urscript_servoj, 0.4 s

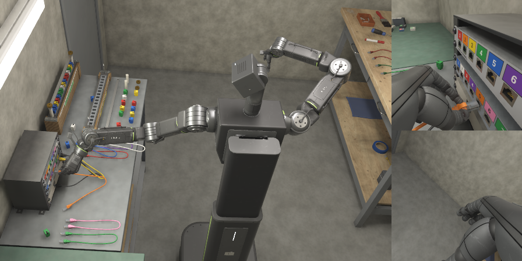R joints 126 44 -112 108 82 -69 65, 545 -159 354, 0 0 -100, 100 0 0, 81, tips 13 -10 103, 18 89 104, 3 90 105, -11 90 102, -24 88 86. L joints 30 32 101 80 -64 -55 87, 6 799 105, -1 65 -76, 100 -2 -3, 3, tips 13 -29 104, 13 -50 105, 5 -38 52, -9 -36 47, -18 -35 43. Torso joints 812. Base. Camera -1159 343 1588, 70 -7 -71, -2 -100 8
servoj([2.2078, 0.7734, -1.9616, 1.8843, 1.4356, -1.1973, 1.1387]) # right
rq_move(0) # right
set_thumb([0.013, -0.010, 0.103]) # right
set_index([0.018, 0.089, 0.104]) # right
set_middle([0.003, 0.090, 0.105]) # right
set_ring([-0.011, 0.090, 0.102]) # right
set_little([-0.024, 0.088, 0.086]) # right
servoj([0.5323, 0.5555, 1.7658, 1.4034, -1.1165, -0.9679, 1.5219]) # left
rq_move(246) # left
set_thumb([0.013, -0.029, 0.104]) # left
set_index([0.013, -0.050, 0.105]) # left
set_middle([0.005, -0.038, 0.052]) # left
set_ring([-0.009, -0.036, 0.047]) # left
set_little([-0.018, -0.035, 0.043]) # left
set_torso([0.812])
set_base([0.000, 0.000, 0.0000])

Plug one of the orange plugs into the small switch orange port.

servoj([0.5265, 0.5896, 1.7629, 1.3462, -1.1325, -0.9638, 1.5496]) # left
rq_move(255) # left
set_thumb([0.014, -0.041, 0.100]) # left
set_index([0.015, -0.038, 0.101]) # left
set_middle([0.005, -0.038, 0.053]) # left
set_ring([-0.009, -0.035, 0.047]) # left
set_little([-0.018, -0.034, 0.043]) # left
set_base([0.000, 0.000, -0.0003])
